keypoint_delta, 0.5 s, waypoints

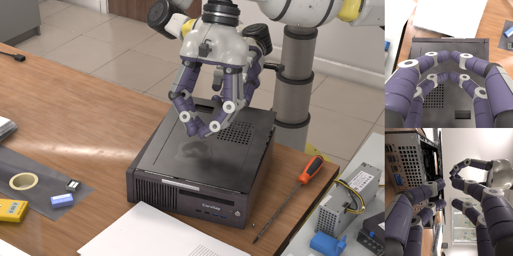R 111 776 1351, -31 2 -95, -1 -100 -2, 14, tips 30 -20 234, 29 20 234, -29 20 234, -29 -20 235. L 40 744 1136, -13 91 -39, -95 0 32, 0, tips 30 16 232, 29 -10 232, -29 -13 232, -29 11 232. Camera 930, 1 55 84, 100 -2 0

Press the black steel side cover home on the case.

R500500500500503500500494500i500500500m500500500r500505498 L500500500t500488495i500516492m500517492r500483492
